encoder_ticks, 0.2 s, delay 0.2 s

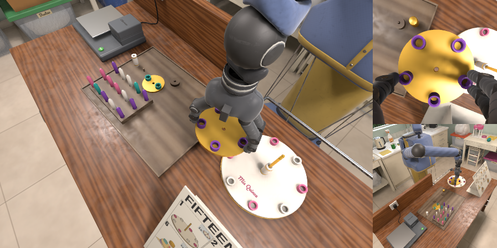R joints 118 15 -113 105 -70 23 57, 704 33 177, -2 -2 -100, -51 86 -1, 129, tips 0 -78 177, 15 71 179, -15 75 178. Torso joints 575. Camera 898 179 594, -26 -43 -86, -85 52 0
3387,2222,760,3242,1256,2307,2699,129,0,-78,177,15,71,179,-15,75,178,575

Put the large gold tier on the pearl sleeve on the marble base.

3406,2141,804,3237,1250,2350,2697,115,0,-57,180,15,58,181,-15,57,181,575
